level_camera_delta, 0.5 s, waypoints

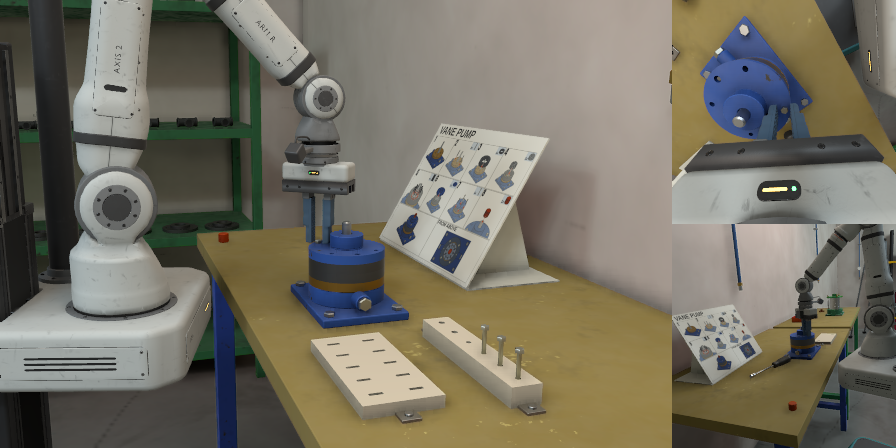R -27 255 1141, 0 100 0, -95 0 31, 18. Base. Camera 368, 0 20 98, 100 0 0

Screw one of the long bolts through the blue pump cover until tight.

R500500500500372500500 B500500500
